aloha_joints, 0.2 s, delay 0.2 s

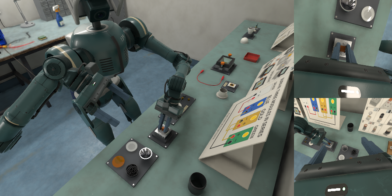R joints 45 70 -6 137 -96 85 25, 403 -247 295, 69 35 -64, 49 -87 5, 110. L joints 66 14 -68 91 -105 81 -20, 450 -70 62, -1 -42 -91, -100 1 0, 18. Torso joints 326. Base. Camera 714 -489 671, -48 58 -66, 79 62 -3
[1.149, 0.240, -1.191, 1.586, -1.834, 1.419, -0.357, 0.17, 0.783, 1.217, -0.097, 2.388, -1.669, 1.478, 0.428, 1.00, 0.326, 0.000, 0.000, 0.000]

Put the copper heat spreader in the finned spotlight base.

[1.149, 0.239, -1.191, 1.585, -1.834, 1.421, -0.356, 0.30, 0.784, 1.217, -0.098, 2.388, -1.669, 1.478, 0.428, 1.00, 0.326, 0.000, 0.000, 0.000]
